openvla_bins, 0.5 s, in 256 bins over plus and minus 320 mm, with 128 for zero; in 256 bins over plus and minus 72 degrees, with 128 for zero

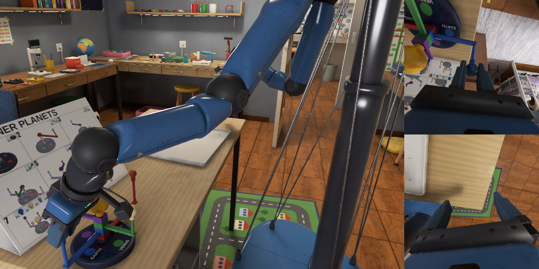R 141 -194 1524, -14 87 47, -10 -49 87, 94. L -277 195 582, -47 76 45, -30 34 -89, 26. Base. Camera 535, 2 -93 -38

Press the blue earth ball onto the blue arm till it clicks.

128 128 128 128 128 128 255 128 129 128 130 128 127 100 128 128 128
